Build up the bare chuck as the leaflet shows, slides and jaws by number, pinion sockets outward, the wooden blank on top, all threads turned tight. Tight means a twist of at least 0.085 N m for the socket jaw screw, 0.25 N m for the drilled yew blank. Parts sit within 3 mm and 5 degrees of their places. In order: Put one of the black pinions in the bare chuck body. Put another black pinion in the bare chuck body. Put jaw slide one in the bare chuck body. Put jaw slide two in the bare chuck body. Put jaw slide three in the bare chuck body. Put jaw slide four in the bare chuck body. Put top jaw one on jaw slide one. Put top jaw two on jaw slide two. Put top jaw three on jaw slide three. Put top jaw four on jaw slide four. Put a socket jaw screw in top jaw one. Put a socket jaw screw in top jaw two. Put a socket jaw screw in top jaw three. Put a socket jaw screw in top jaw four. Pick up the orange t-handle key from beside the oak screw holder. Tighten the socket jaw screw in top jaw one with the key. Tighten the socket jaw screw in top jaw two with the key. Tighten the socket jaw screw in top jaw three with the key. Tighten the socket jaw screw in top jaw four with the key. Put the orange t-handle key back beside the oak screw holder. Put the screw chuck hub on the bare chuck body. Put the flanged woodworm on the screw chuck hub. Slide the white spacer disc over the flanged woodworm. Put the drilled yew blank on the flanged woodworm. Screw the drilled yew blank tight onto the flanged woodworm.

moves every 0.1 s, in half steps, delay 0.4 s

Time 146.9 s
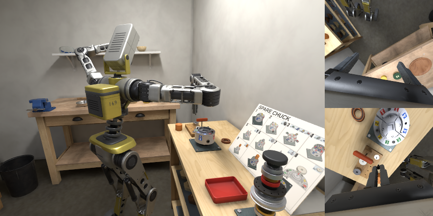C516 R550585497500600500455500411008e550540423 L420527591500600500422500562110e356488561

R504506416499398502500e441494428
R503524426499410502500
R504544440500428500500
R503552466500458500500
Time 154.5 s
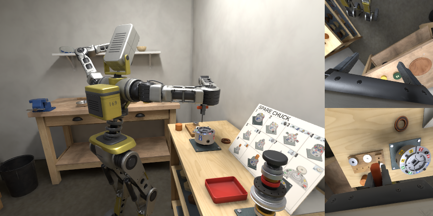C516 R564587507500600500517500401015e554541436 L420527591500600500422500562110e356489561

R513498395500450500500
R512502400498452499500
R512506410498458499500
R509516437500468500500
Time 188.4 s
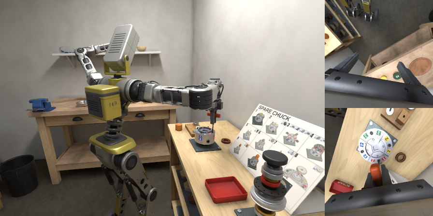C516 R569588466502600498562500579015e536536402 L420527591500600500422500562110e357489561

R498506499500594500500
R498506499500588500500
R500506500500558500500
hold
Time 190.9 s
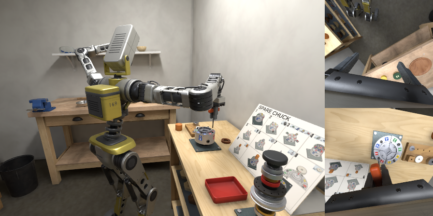C516 R569582466502600501452500588015e536537402 L420527591500600500422500562110e357489561

R501538498
R500522500500506500500
R499510502500542500500
R499510502500582500500
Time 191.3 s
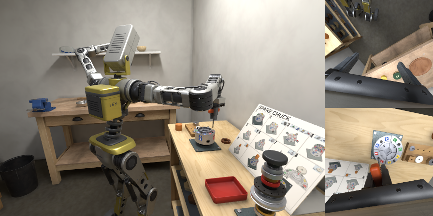C516 R569584466502600501452500588015e536537402 L420527591500600500422500562110e357489561

R500506500500602500500
R500506500500606500500
R501506498502606501500
R501504498502598501500
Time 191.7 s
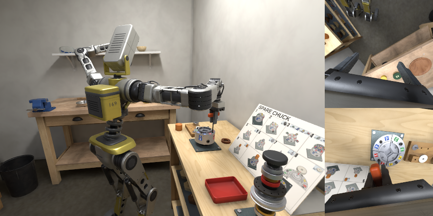C516 R569589466502600501471500596015e535537401 L420527591500600500422500562110e357489561

R500504500500564500500
hold
hold
hold
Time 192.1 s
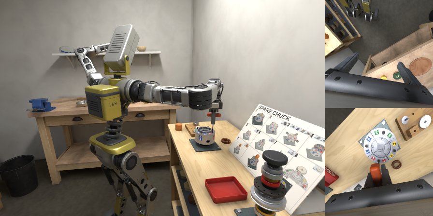C516 R569589466503600500536499593015e536536402 L420527591500600500422500562110e357489561

R500504500502528501500
R500504500502556501500
R500504500500568500500
R500504500500564500500
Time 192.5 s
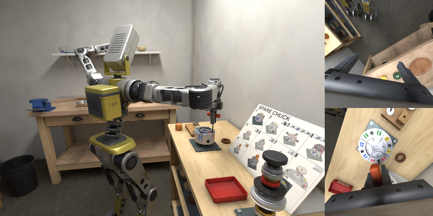C516 R569589466503600499561499580015e536536402 L420527591500600500422500562110e357489561

R500504500500542500500
hold
hold
hold
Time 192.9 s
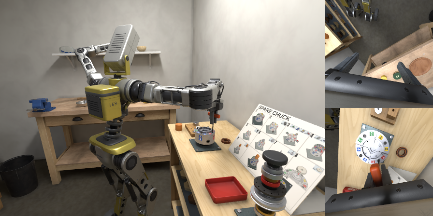C516 R569589466502600498582499557015e536536402 L420527591500600500422500562110e357489561

R500504500502530501500e503506500
R500504500502558501500
R500504500500572500500
R500504500500568500500
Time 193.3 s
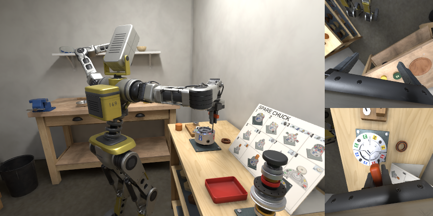C516 R569589466502600498591499541015e536536402 L420527591500600500422500562110e357489561

R500504500500544500500
hold
hold
hold
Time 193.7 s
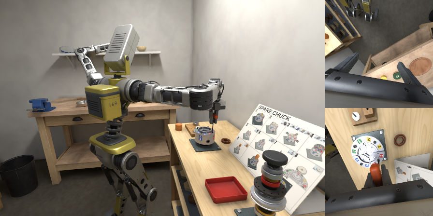C516 R569589466501600498600500509015e537537403 L420527591500600500422500562110e357489561

R500504500500492500500
R500500500500482500500
R500480500502470501500
R502456501502458501500
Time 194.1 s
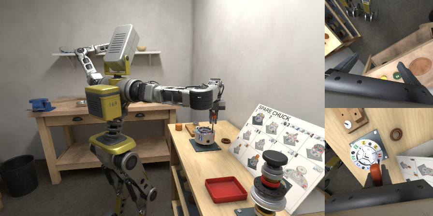C516 R569589466500600497600499490015e537537403 L420527591500600500422500562110e357489561

R500446503500432500500
R500454506500406500500
R501468508500392500500
R499482510500388500500
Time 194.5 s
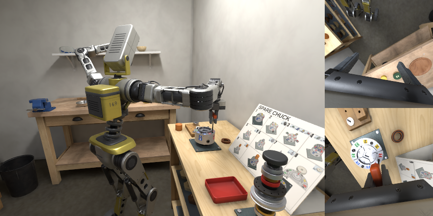C516 R569587466500600498600500502015e537537403 L420527591500600500422500562110e357489561

R498492511500388500500
R500494513500388500500
R500496513500388500500
R500500513498388499500
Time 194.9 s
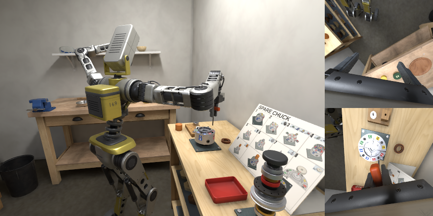C516 R569578467501600499580500560015e538537404 L420527591500600500422500562110e357489561

R497500513498388499500
R497500513500388500500
R500500513500390500500
R500500513500390500500
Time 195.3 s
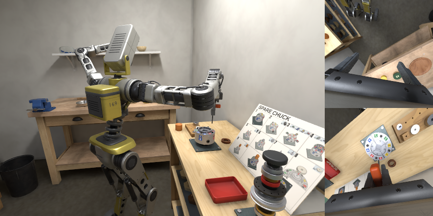C516 R569576469502600500511499599015e539537405 L420527591500600500422500562110e357489561

R497500513500388500500
R497500513500388500500
R498500511500388500500
R500500513500388500500
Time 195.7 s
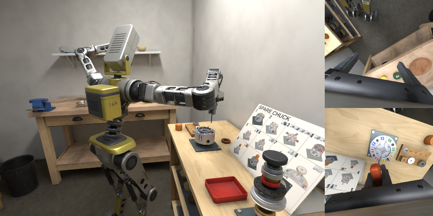C516 R569576473502600502428500570015e540537407 L420527591500600500422500562110e357489561

R500500513500388500500
R498500511498388499500
R498500511498388499500
R498500511500388500500
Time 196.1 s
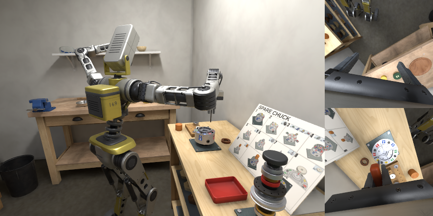C516 R568576475500600503400500505015e541538408 L420527591500600500422500562110e357489561

R498500511500388500500
R498500511500388500500e506500511
R498500511500388500500e506496511 Le500496500
R498502511500388500500
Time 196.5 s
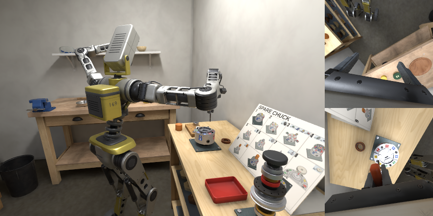C516 R568576478499600501428500431015e544539411 L420527591500600500422500562110e357489561

R500504513502388501500
R499506510500394500500
R500514506500414500500
R499522504500438500500
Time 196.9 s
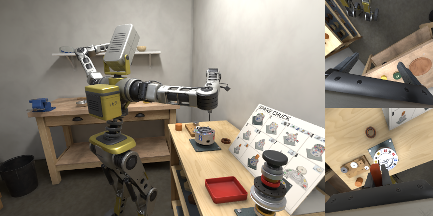C516 R567576480498600499501499400015e545539414 L420526591500600500422500562110e356488561

R499518502500468500500
R500508500500488500500
hold
hold
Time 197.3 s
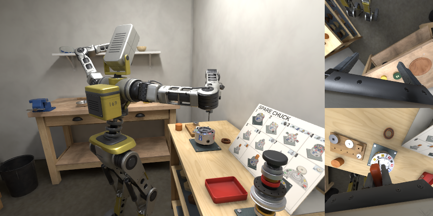C516 R567578482499600498568500427015e546540416 L420527591500600500422500562110e356489561

R499516502
R500532503501502498500
R500532500
R500520500
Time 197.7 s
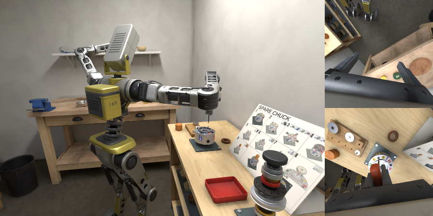C516 R567580482499600498579500438015e546540416 L420527591500600500422500562110e356489561

R500514500
R500512500500508500500
R500508500500550500500
R500508500499594502500
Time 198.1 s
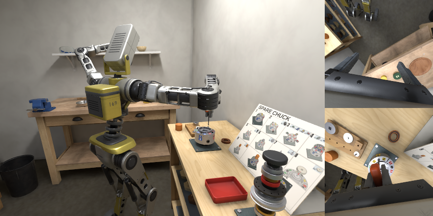C516 R567585482499600498578500437015e546541415 L420527591500600500422500562110e356489561

R500510500499616502500
R500510500500622500500
R500508500500624500500
R500502500500622500500
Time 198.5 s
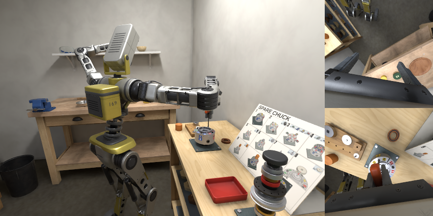C516 R567587483499600499561500421015e546541415 L419527591500600500422500562110e356489561

R500502500500622500500
R500502500500622500500
R500502500499622502500
R502502501499622502500
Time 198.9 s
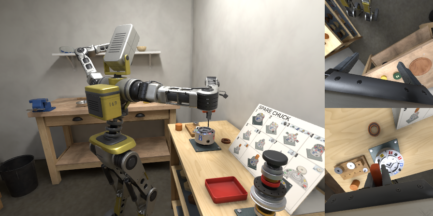C516 R567588483498600500489500401015e545541414 L420527591500600500422500562110e356489561

R500502500499622502500
R500502500500622500500
R500502500500622500500
R500502500502622501500
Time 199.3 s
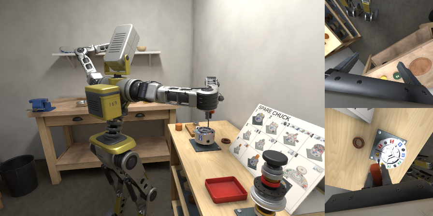C516 R567588483499600502416500446015e545541414 L420527591500600500422500562110e356489561

R500502500502622501500
R500502500502622501500
R500502500499622502500
R500502500499620502500
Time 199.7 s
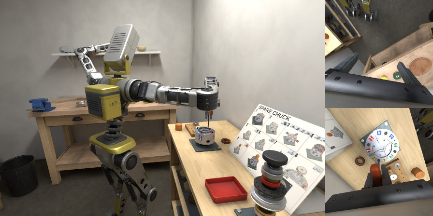C516 R567588483501600502405500531015e545541413 L420527591500600500422500562110e356489561

R500502500502620501500
R500500500503614500500
R499494502500574500500
R500488503500520500500
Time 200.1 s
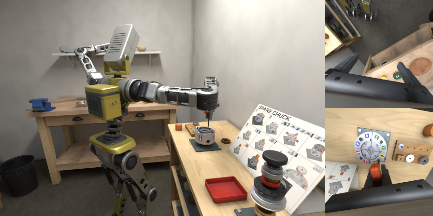C516 R567588483502600501464500593015e545541414 L420527591500600500422500562110e356489561

R500486503500456500500
R500490500502410501500
R500494500500388500500
R500494500500384500500
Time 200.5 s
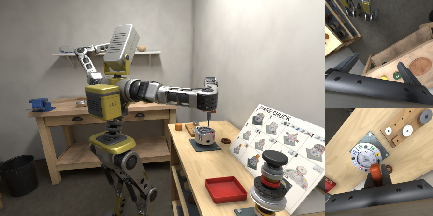C516 R567588482502600499537500593015e545541414 L420527591500600500422500562110e356489561

R499494502500382500500e500494497
R499494502500382500500
R500494500500382500500
R500496500500382500500
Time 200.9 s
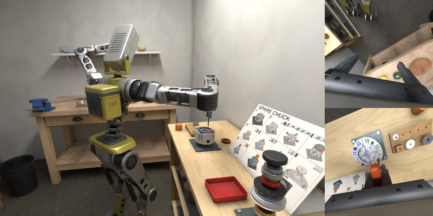C516 R567585483502600501475500597015e545541414 L420526591500600500422500562110e356489561

R500496500500382500500
R499496502500382500500
R498494499500382500500
R498494499500382500500
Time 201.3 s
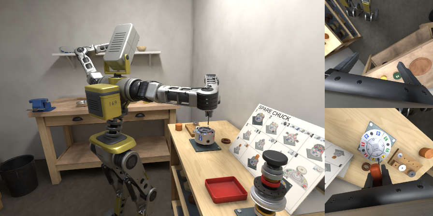C516 R567584483501600502416499554015e545540414 L420527591500600500422500562110e356488561

R498494499498382499500
R500494500498382499500
R500494500500382500500e502494501 Le501500498
R500496500502382501500
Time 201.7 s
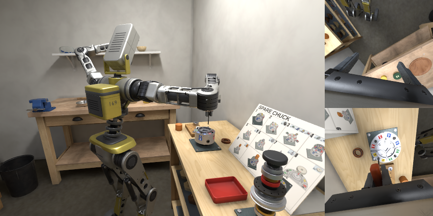C516 R567583483499600502404499471015e545541414 L420527591500600500422500562110e356488561

R501494498500384500500
R500496497500382500500
R501494498500382500500
R501494498500390500500
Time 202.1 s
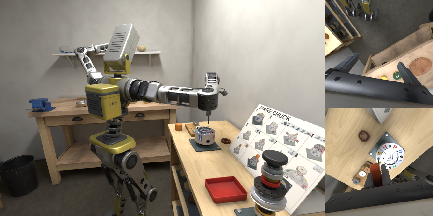C516 R567582483498600500460499409015e546541415 L420527591500600500422500562110e356488561

R500496500500430500500
hold
R500500500500496500500
hold
